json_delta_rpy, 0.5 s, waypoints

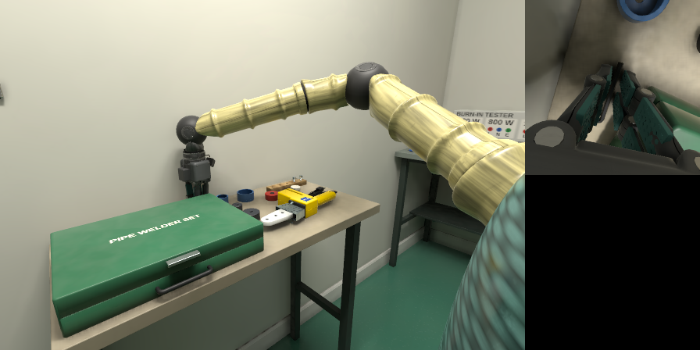R 837 -276 820, 0 0 -100, -99 11 0, 14. Base. Camera 202 214 1142, 59 -76 -28, -79 -61 -2

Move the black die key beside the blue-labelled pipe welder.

{"arm": {"position": {"x": 0.6, "y": -0.5, "z": -2.3}, "grip": 0.00}, "base": {"forward": -0.1, "left": 0.0, "turn_left": 0.0}}
